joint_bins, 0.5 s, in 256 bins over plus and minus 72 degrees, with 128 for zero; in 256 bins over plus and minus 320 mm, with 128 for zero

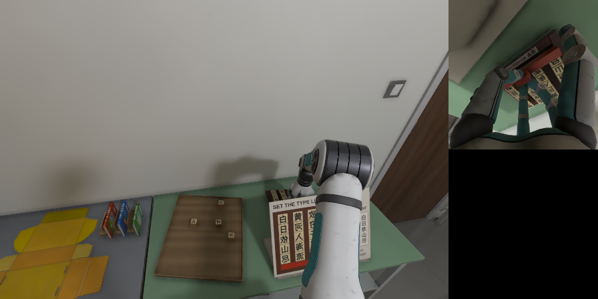R joints 29 47 86 1 46 -23, 595 -295 90, 1 0 -100, 99 -12 1, 12, tips 0 -13 146, 89 -29 145, 8 12 146, -8 12 145, -90 -29 145. Torso joints 693. Base. Camera 29 167 876, 80 -16 -58, -20 -98 0

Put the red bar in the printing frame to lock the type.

128 131 127 128 126 128 0 128 128 128 128 128 128 128 128 128 128 128 128 128 128 128 128 128 128 128
